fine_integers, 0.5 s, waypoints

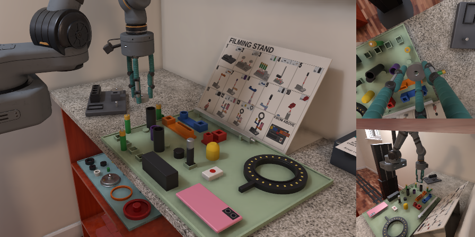R 460 64 1006, 0 -1 -100, -31 95 -1, 47. Camera -2 -810 1386, 52 74 -43, 82 -57 -1
46017,6354,100582,-4985,31005,-158,4681

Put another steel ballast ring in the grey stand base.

45631,22591,97561,-5247,30925,-14,4082
